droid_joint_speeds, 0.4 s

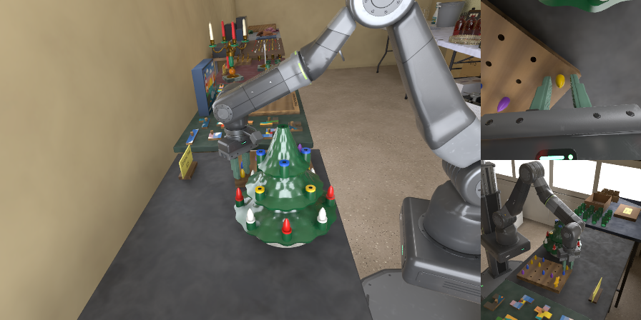R joints -11 43 74 0 63 -145, 620 42 39, 0 0 -100, 41 91 0, 28. Torso joints 301. Base. Camera 300 649 478, 40 -77 -50, -90 -42 -9

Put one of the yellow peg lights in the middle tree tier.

[0.00, -0.03, -0.01, 0.00, 0.04, 0.00, 1.00, 0.000, 0.000, 0.000, 0.000]
